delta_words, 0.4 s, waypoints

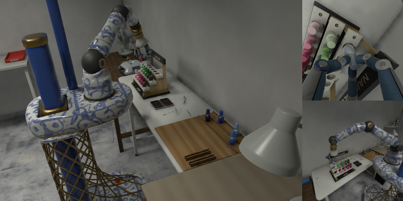R -76 573 1778, 26 96 9, 91 -28 31, 13, tips 0 -13 146, 13 8 146, -14 7 147. Base. Camera 778, -4 46 89, 100 9 0

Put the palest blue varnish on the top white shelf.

R left 1 down 14 tipaway 0 close 13t500513493i484493492m518490489
